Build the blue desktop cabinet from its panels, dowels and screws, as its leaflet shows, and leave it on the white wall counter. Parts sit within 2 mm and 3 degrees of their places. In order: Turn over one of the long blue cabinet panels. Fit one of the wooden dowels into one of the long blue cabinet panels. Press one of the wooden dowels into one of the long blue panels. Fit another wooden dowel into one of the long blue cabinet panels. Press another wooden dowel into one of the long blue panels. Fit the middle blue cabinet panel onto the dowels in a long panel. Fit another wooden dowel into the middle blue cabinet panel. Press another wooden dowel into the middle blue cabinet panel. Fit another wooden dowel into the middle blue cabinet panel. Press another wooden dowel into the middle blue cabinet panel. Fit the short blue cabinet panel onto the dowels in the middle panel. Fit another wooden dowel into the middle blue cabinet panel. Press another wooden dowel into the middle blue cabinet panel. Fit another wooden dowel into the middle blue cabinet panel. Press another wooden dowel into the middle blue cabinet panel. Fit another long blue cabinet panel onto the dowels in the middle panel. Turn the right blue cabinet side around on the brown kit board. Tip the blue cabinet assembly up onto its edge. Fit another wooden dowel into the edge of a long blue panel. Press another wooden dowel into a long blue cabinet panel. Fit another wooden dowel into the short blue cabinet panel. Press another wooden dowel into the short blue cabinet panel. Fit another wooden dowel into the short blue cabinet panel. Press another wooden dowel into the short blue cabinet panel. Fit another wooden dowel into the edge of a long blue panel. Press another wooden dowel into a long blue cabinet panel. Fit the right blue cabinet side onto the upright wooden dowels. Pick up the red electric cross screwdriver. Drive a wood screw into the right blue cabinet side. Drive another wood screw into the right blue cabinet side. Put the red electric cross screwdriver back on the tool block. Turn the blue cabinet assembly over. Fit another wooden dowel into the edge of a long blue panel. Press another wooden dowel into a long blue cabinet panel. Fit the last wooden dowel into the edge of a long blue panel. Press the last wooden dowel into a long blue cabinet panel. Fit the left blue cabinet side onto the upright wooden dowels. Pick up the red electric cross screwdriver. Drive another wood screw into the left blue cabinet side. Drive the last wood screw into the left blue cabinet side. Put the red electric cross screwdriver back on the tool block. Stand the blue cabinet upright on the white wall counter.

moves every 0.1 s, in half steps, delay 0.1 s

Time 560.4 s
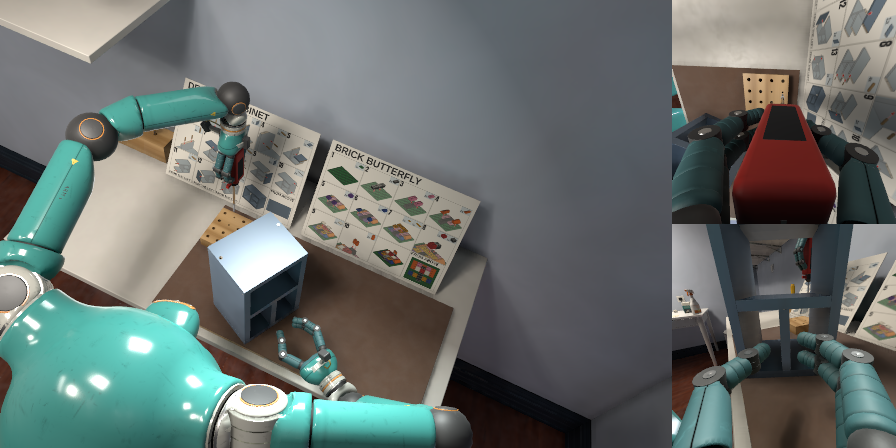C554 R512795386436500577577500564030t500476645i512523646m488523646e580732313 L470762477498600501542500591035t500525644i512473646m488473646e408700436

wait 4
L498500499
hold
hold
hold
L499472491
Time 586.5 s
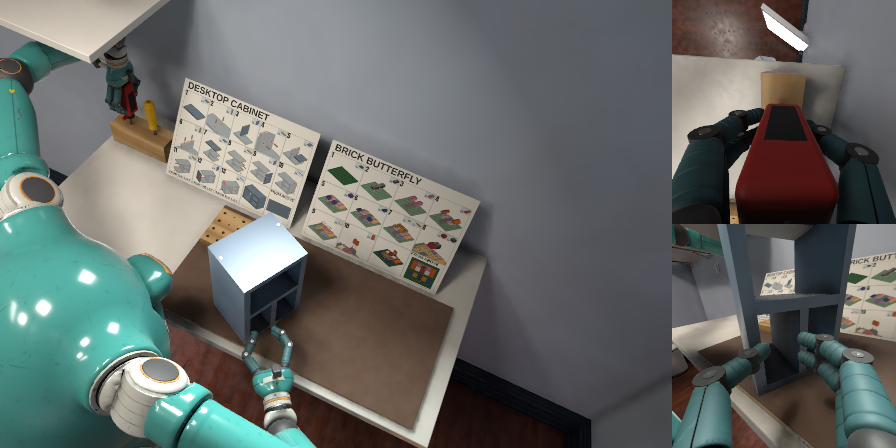C554 R498795382476500597597500524030t500476645i512523646m488523646e527732286 L383786552500600500540500592037t500526644i512472646m488472646e347716487

Lt500503500i500498500m500498500
Lt500504500i500497500m500497500
L500502500t500509500i500492500m500492500
hold
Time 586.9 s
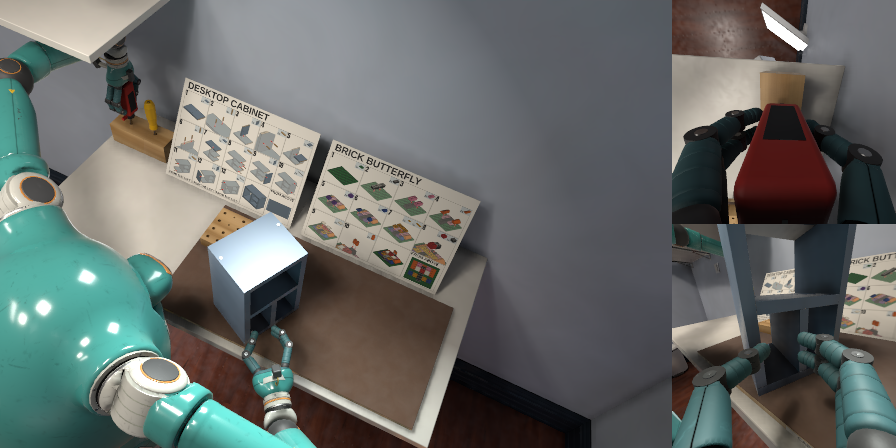C554 R498795382476500597597500524030t500476645i512523646m488523646e527732286 L383786552500600501540499592045t500530645i512468646m488468646e347716487

Lt500506501i500496501m500496501
Lt500503501
hold
Lt500501500
L500498500
L500490500
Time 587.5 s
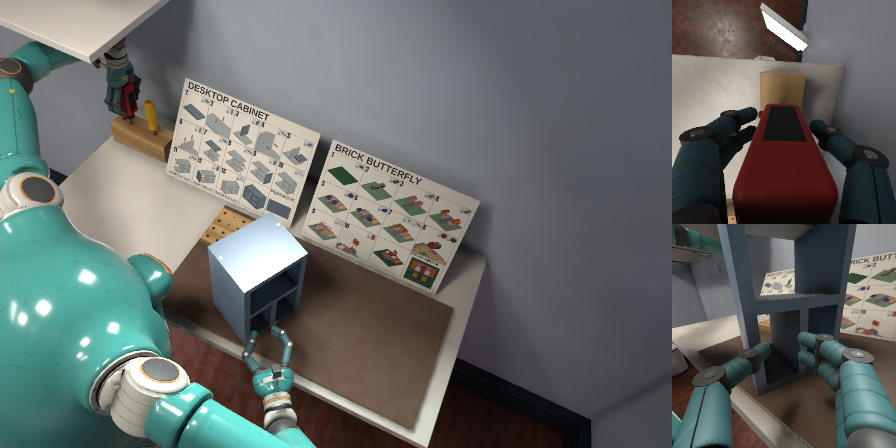C554 R498795382476500597597500524030t500476645i512523646m488523646e527732286 L383786552500600501540500592058t500538645i512463647m488463647e347716487

L500478500
L500458500
L498438499
L498426499
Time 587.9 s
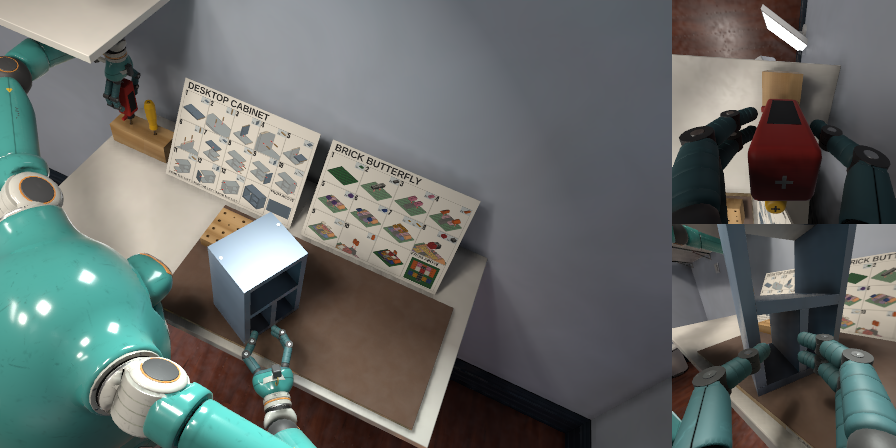C554 R498795382476500597597500524030t500476645i512523646m488523646e527732286 L384780552500600501540499592058t500538645i512463647m488463647e346714487

L501424498
L501438498
L503454497
L521474492
